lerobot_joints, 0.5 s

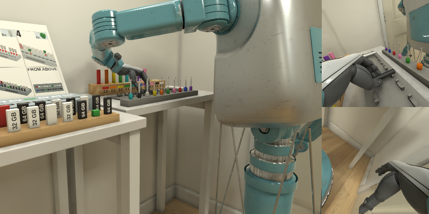R joints -31 10 0 78 -26 4 35, 151 -290 422, 1 0 -100, 100 1 1, 96, tips 15 -12 123, 21 106 124, 4 106 125. L joints 89 52 -92 77 141 -74 -61, 475 219 826, -46 -25 -85, -20 96 -18, 12, tips 16 -34 124, 24 -61 125, 7 -61 125. Torso joints 198. Base. Camera -417 802 962, 78 -59 -19, -60 -80 2
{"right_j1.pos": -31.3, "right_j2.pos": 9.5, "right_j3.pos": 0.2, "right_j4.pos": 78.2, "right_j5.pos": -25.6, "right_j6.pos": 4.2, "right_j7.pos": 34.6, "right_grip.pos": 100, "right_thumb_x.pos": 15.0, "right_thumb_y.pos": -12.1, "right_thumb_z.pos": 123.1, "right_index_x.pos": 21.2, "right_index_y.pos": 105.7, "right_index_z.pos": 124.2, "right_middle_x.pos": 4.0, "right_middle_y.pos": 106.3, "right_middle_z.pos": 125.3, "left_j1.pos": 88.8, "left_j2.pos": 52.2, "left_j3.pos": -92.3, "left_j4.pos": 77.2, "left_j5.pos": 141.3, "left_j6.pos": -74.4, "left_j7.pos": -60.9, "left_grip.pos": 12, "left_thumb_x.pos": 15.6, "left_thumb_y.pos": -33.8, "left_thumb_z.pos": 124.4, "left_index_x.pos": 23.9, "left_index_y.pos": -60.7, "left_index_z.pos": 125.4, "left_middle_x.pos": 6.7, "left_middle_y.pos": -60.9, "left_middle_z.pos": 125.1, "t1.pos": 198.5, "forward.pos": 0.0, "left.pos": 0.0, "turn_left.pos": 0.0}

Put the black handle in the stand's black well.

{"right_j1.pos": -31.3, "right_j2.pos": 9.6, "right_j3.pos": 0.2, "right_j4.pos": 78.2, "right_j5.pos": -25.6, "right_j6.pos": 4.2, "right_j7.pos": 34.6, "right_grip.pos": 100, "right_thumb_x.pos": 15.0, "right_thumb_y.pos": -12.0, "right_thumb_z.pos": 123.1, "right_index_x.pos": 21.2, "right_index_y.pos": 105.6, "right_index_z.pos": 124.3, "right_middle_x.pos": 4.0, "right_middle_y.pos": 106.3, "right_middle_z.pos": 125.3, "left_j1.pos": 96.6, "left_j2.pos": 60.9, "left_j3.pos": -90.3, "left_j4.pos": 95.3, "left_j5.pos": 131.2, "left_j6.pos": -65.4, "left_j7.pos": -51.6, "left_grip.pos": 0, "left_thumb_x.pos": 16.5, "left_thumb_y.pos": -44.4, "left_thumb_z.pos": 120.6, "left_index_x.pos": 23.1, "left_index_y.pos": -55.7, "left_index_z.pos": 123.6, "left_middle_x.pos": 6.3, "left_middle_y.pos": -55.8, "left_middle_z.pos": 123.1, "t1.pos": 198.5, "forward.pos": 0.0, "left.pos": 0.1, "turn_left.pos": 0.0}
